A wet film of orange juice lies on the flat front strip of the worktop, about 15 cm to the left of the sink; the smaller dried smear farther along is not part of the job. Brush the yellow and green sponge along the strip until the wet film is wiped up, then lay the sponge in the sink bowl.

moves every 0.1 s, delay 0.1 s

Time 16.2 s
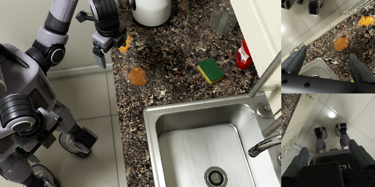C564 R438690305500600501440501420094e373652279 L477699384501600499559500580094e448666446

hold
R500497500 L500497500
R500491500e500491500 L500491500e500491500
R500485500e500483500 L500485500e500484500
R500484500e500482499 L500484500e501483501
R500490500e500489499 L500490500e500490501
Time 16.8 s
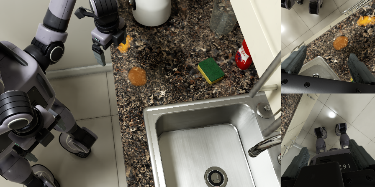C564 R438685305500600501440501420094e373648280 L477694384501600499559500580094e448663446

L500497500
hold
hold
hold
hold
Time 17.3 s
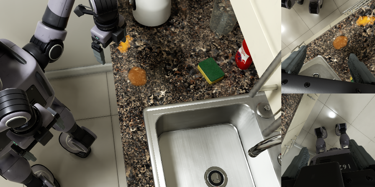C564 R438684305500600501440501420094e373645279 L477693384500600499559500580094e448660446

L502500499499498500500
L507500496498493502500
L514501492496487504500e508499494
L523502487494480505500e513501491
L532504485493472507500e516501489
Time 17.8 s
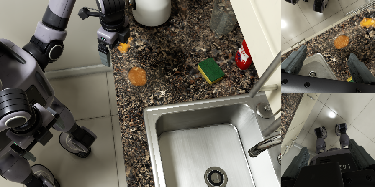C564 R438684305500600501440501420094e373645279 L482693381497600495547506588094e450660444

L540507484492465508500e518502486
L548511485492460509500e521504485
L556516487493454511500e523506483
L563521491493449511500e525508482
L568526497495446511500e525511482
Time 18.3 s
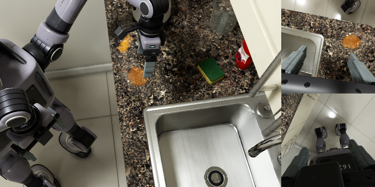C564 R438684305500600500440501420094e373645279 L507699374490597476474521594094e460661436

L571530505496445510500e526514482
L571534512497444509500e524517483
L568536520498446508500e522518484
L563535526499448506500e520519485
L556533530499452504500
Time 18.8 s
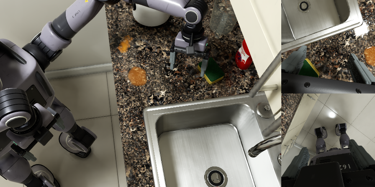C564 R438684305500600501440501420094e373645279 L544716380503594466404513525094e474669426

L549530531500457502500
L541525531500463500500
L531519526500471499500
L523514522500478499500
L515508514500486499500
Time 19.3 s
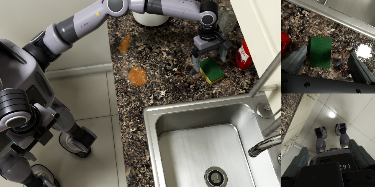C564 R438684305500600501440501420094e373645279 L565729395522594474410509458094e482679420

L508504508500492499500
hold
hold
hold
L500504500
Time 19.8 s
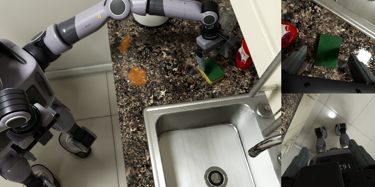C564 R438684305500600501440501420094e373645279 L568731398525594477414510449094e483681419

L500509500
L500517499e502508507
L501523499501500500500
L501526499
L501525499500500500460
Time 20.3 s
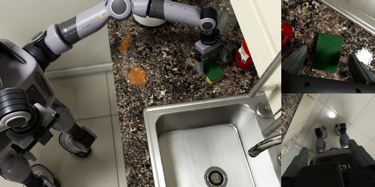C564 R438684305500600501440501420094e373645279 L569739398525594477414511450094e484683421

L501519499500500500460
L501512500500500500460
L500505500
L500501500500500500460
L500500500500500500488
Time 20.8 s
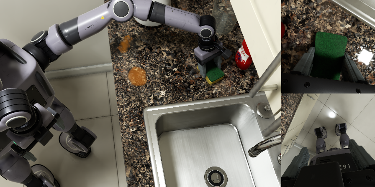C564 R438684305500600501440501420094e373645279 L569746398525594477414511450056e485686421

hold
hold
hold
hold
L499495500
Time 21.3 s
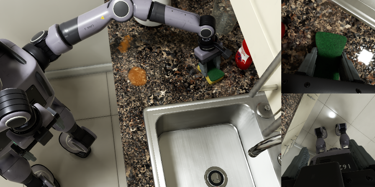C564 R438684305500600501440501420094e373645279 L569746398525594477414511450049e485686421

L497487501
L492479502500501500500
L486476503500504500500
L479481503500509500500
L475489504500515500500
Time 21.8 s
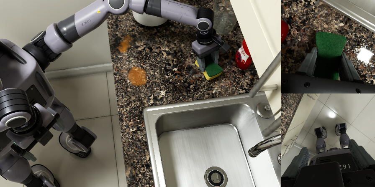C564 R438684305500600501440501420094e373645279 L564738398524594476412511453048e482682425

L471495505500518500500
L468498505500518500500
L467499505500518500500
L467500506500518500500
L467500506500518501500
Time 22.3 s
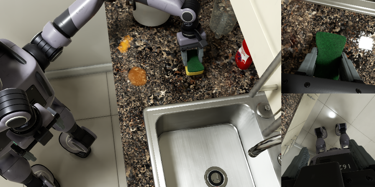C564 R438684305500600501440501420094e373645279 L548736401516594470402511484048e473681440

L466500506500518501500
L466500506500518501500e484514523
L466500507500518501500e485516521
L467500507500518500500e486518519
L467500506500518500500e486515516
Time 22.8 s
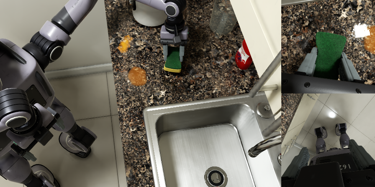C564 R438684305500600501440501420094e373645279 L530736404505594466402511518048e464689454

L466500507501518501500e484504513
L466500508501517501500e481493511
L466500507500517501500e480487509
L466500507500518501500
L468502507500518501500
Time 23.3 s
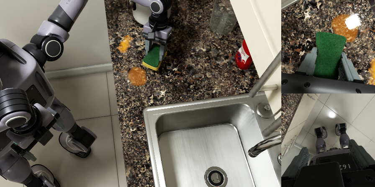C564 R438684305500600501440501420094e373645279 L512736407493594466414511549048e455689461

L469503507500518501500
L469507507500517501500
L470510506500514501500
L477510505500510500500
L486507503500507500500
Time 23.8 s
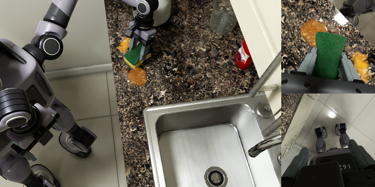C564 R438684305500600501440501420094e373645279 L497739410484594470431511571048e445685465

L494504501
hold
hold
L500506500
L501513500501500501500
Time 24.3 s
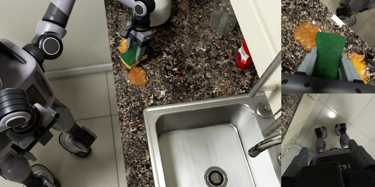C564 R438684305500600501440501420094e373645279 L493741410482594471435511575048e442684465

L501516498
L502514494
L502508487
L503503481
L503502477
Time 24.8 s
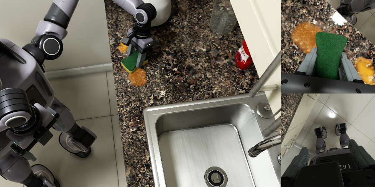C564 R438684305500600501440501420094e373645279 L494747407481594472435510576049e446686465

L503501477
L503501477
L504501477
L504501477
L503501477
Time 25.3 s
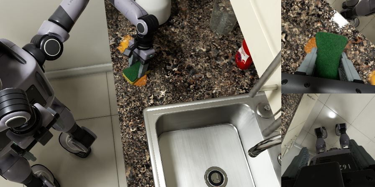C564 R438684305500600501440501420094e373645279 L496747394481594472435510576049e455693462

L503501477
L504501478
L504501477
L504501477
L504501477
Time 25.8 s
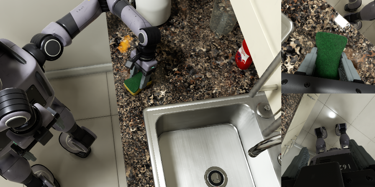C564 R438684305500600501440501420094e373645279 L497747382481594472435510576049e466710456

L504499478
L503491482
L503481485e515509480
L507476483500499499500e518500476
L513477477500497500500e520496472
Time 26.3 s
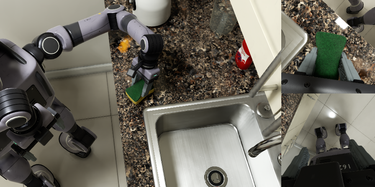C564 R438684305500600500440501420094e373645279 L499742372481594472435510575049e476723444

L522487468500494500500e521493467
L529497461500492500500e520491465
L530503460499492500500e517491466
L529504463499492500500e514491468
L522503473500493499500
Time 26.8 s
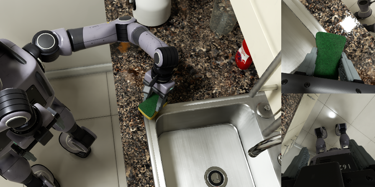C564 R438684305500600500440501420094e373645279 L512738354484594470427509567048e486720427

L513502484500496499500
L506501492
hold
hold
hold
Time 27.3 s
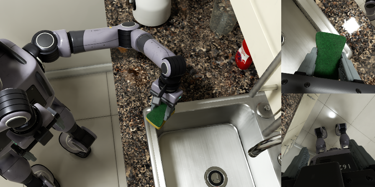C564 R438684305500600501440501420094e373645279 L517738347486594469424510564048e489718419

L504501496499498500500
L509501489499496500500
L517502478500493500500
L524503469500491500500
L529508463500488500500
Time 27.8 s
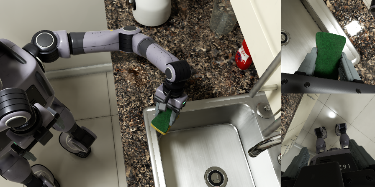C564 R438684305500600501440501420094e373645279 L522739341489594468419510558048e490718414

L531514461499487499500
L528524465499489499500
L524534471500492499500
L519543479500495500500
L513548487
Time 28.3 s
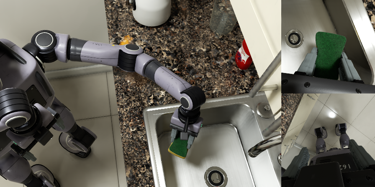C564 R438684305500600500440501420094e373645279 L536751323495594466410510542048e491718393

L509552493
L507552495
L506549496
L505543496
L505535497
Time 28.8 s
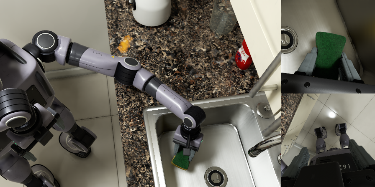C564 R438684305500600501440501420094e373645279 L541778319495594466410510542048e488727385

L504527498
L503519499
L501513499
L501507499
hold
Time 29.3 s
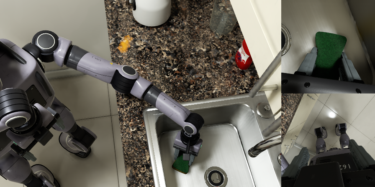C564 R438684305500600501440501420094e373645279 L542789318495594466410510542049e486730378

hold
L500502500500500500540
hold
hold
hold
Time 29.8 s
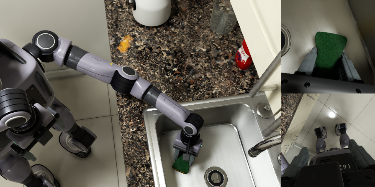C564 R438684305500600501440501420094e373645279 L542789318495594465410511542049e485730377

hold
hold
hold
L499495501
L499488501
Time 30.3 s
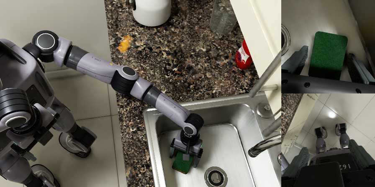C564 R438684305500600501440501420094e373645279 L542790318495594466410511542089e485730377

L497477503e507494517
L496466502
L495458503
L494453503
L494452504
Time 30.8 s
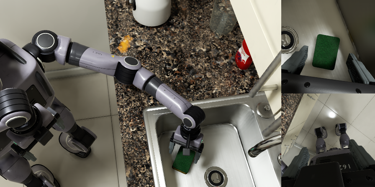C564 R438684305500600501440501420094e373645279 L540773319495594466410511541089e488727385

L495452503
L495452503
L494453502
L495456503e503477500
L496463502
